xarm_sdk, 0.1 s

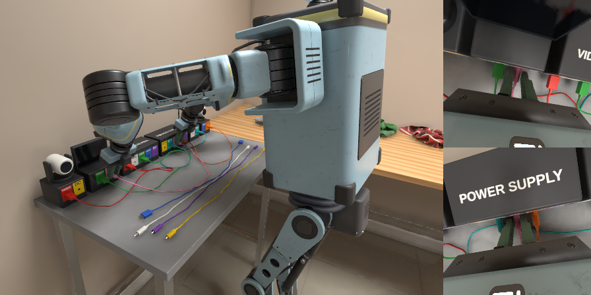R 596 5 855, 41 8 -91, 19 -98 0, 16. L 532 370 851, 42 7 -91, 18 -98 1, 17. Base. Camera -282 781 1320, 57 -72 -39, -77 -64 4
right.set_servo_cartesian([596.3, 4.7, 854.6, -179.9, -25.0, 10.9])
right.set_gripper_position(127)
left.set_servo_cartesian([531.9, 369.7, 850.6, 179.6, -25.0, 10.6])
left.set_gripper_position(128)
base.move(0.0, 0.0, 0.0)

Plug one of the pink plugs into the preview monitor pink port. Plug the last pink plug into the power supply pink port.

right.set_servo_cartesian([595.4, 4.6, 855.6, -179.9, -25.0, 11.0])
right.set_gripper_position(203)
left.set_servo_cartesian([530.3, 369.8, 851.0, 179.6, -24.9, 10.6])
left.set_gripper_position(204)
base.move(-0.3, -0.1, 0.0)
